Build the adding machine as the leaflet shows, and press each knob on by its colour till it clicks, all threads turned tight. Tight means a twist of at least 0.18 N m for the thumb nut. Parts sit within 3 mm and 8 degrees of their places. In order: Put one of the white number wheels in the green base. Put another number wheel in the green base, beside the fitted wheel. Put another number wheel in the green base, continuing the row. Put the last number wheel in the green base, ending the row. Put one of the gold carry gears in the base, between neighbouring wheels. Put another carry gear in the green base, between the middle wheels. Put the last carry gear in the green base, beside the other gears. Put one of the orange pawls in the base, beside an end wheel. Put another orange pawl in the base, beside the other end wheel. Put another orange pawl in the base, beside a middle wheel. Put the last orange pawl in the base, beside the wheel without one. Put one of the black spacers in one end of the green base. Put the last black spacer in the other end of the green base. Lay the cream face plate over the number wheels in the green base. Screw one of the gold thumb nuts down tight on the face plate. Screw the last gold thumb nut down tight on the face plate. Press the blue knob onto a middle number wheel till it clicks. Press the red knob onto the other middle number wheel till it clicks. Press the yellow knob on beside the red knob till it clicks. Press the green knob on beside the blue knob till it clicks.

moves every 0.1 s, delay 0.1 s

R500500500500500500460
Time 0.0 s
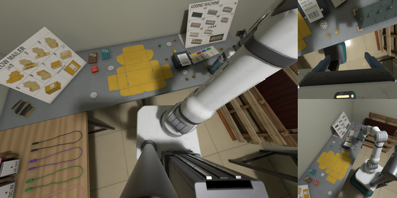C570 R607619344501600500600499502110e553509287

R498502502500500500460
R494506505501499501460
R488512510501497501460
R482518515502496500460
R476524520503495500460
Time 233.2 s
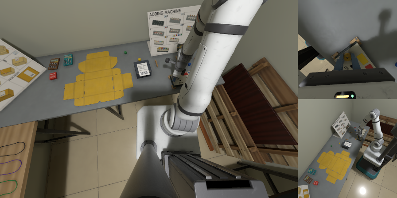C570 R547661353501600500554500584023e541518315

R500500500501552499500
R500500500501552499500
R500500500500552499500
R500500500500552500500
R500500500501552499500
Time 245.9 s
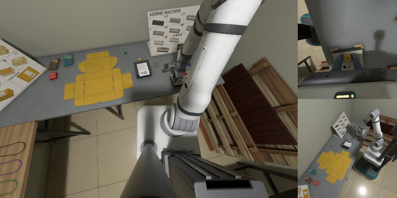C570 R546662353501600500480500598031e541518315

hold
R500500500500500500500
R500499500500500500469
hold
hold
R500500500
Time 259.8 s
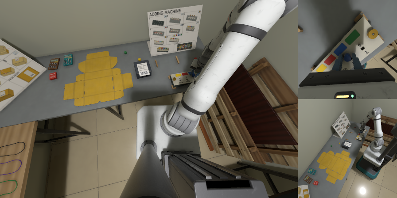C570 R585661361500600500588500452031e561523317

hold
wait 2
R500494500
R500488502
R503484512
R508483525500499500508
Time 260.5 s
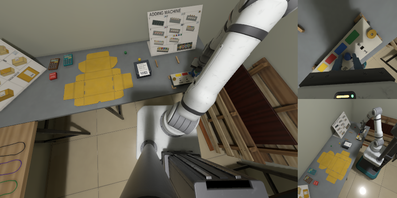C570 R585659361500600500588500452031e560522316

R512488537
R515494545
R516498548
R516499549500499500500
R516501549
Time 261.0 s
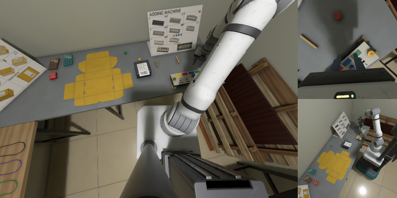C570 R592653384500600500588500453039e563529326

R516504548
R514510544
R512515537
R509520526
R505521515
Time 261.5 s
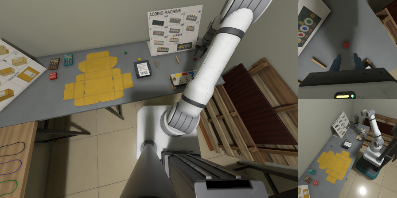C570 R599657406500600500588499453039e567542338

R502517506
R500511501
R500505500
R500502500500499500500
R500500500
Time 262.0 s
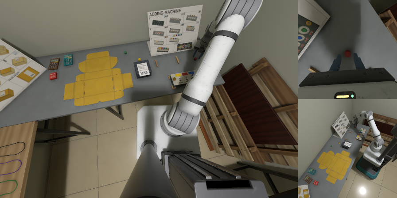C570 R600665410500600500588500453039e569549343

hold
hold
hold
R501503500500501500493
R501507500500501501500
R501511500
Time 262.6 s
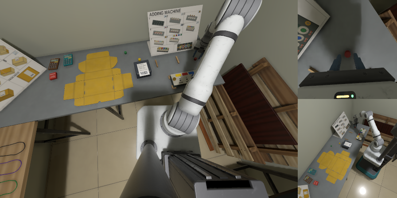C570 R600666410500600500588500453039e569549343

R501512500
R501510500
R500507500
R500503500
hold
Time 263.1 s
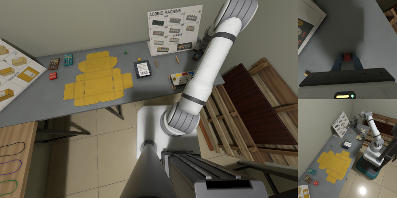C570 R601671410500600500588500453032e570552345

R500500500500500500468
hold
hold
hold
hold
hold
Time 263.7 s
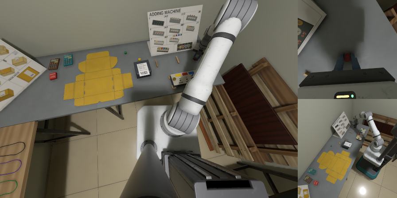C570 R601671410500600500588500453022e570552345

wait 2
R500494499
R500486499
R499475498
R497467495
R491464485500499500500
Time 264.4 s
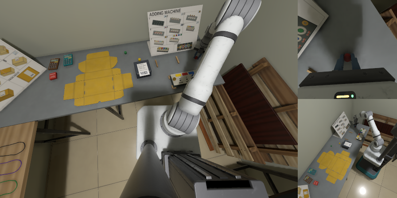C570 R600665409500600500588500453022e569549343

R485467473
R479477463500498500500
R476487458
R475495457499498500500
R474498456499497500500
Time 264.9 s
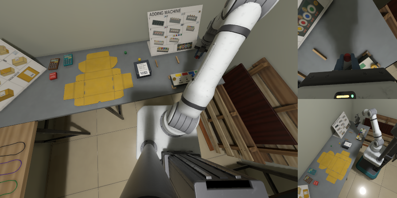C570 R592651394500600501589500455022e562531329

R474500456
R475501456500498501500
R477502459500498501500
R479504463500498500500
R482507470499498500500
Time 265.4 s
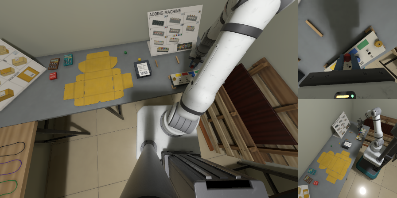C570 R578651371500600501591501459022e555520316

R486509477
R493509487
R497508495
hold
R500501500
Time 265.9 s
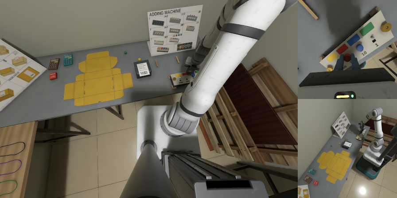C570 R572656360500600500592500461022e553519313

hold
hold
hold
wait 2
R499502497
R498504494
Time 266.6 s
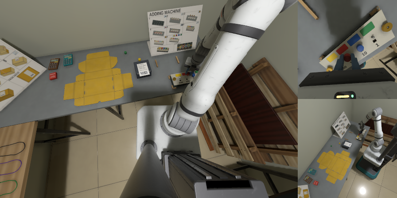C570 R572656360500600500592500461022e553519313

R498506494
R499506496
R500506498
R500505499
R500504500
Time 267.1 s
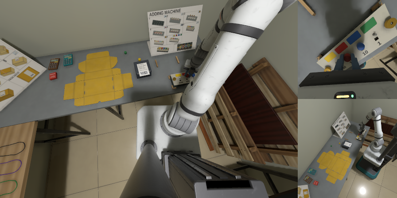C570 R571659358500600500592500461022e554519315

R500503500
R500503500
hold
R500501500500499499500
hold
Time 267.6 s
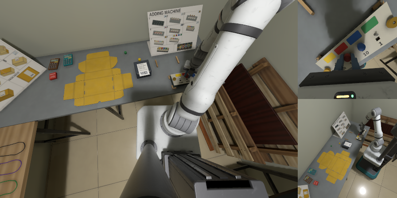C570 R571660358500600500592500461022e554520316

R500499500500500500500
hold
R500500500
R500504500
R500507500
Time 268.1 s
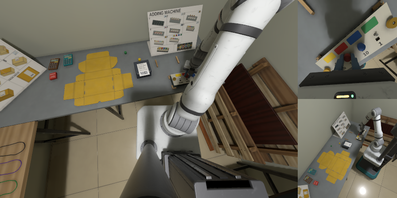C570 R571661358500600500592500461022e554520316

R500508500
R500509500
hold
R500509500
hold
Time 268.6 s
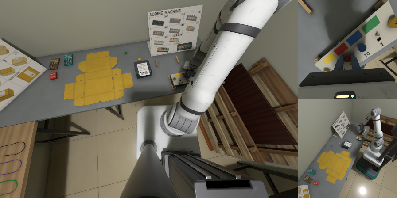C570 R571662359500600500592500461022e555521318

hold
R500504500
R500501500
R500499500
R500497500
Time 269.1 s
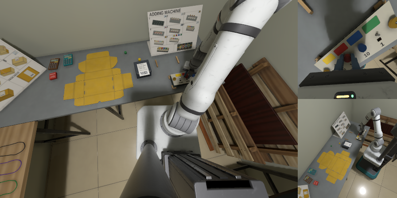C570 R571662358500600500592500461022e555521317

hold
hold
hold
R500497500500500500510
hold
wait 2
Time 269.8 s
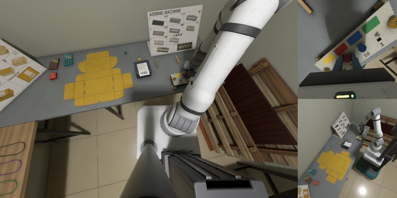C570 R571662358500600500592500461031e555521317

hold
hold
hold
R500493500
R499485501
R489477505500498500500
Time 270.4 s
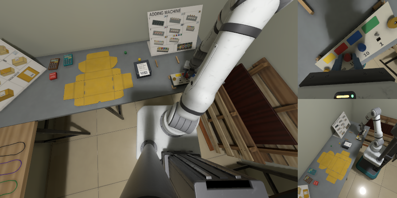C570 R571661358500600500592500461032e554520316

R478474511500495500508
R465479519500492500500
R456488524500490500500
R452495526500489500500
R451499526500488500500
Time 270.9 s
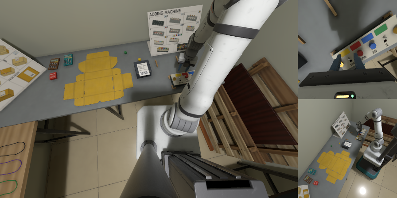C570 R557650366500600500596500472040e544516311

R450500526500488501500
R450501526500489501500
R451501526500489501500
R451500526500489501500
R451500526501489500500
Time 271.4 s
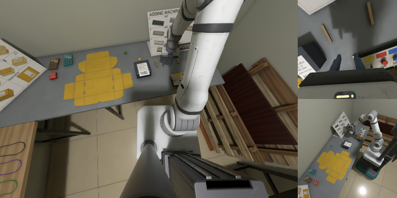C570 R530649380501600500600499493040e532520319

R450501527501489500500
R450501527500488501500
R451500527500488501500
R451501526500489501500
R451503525500489501500
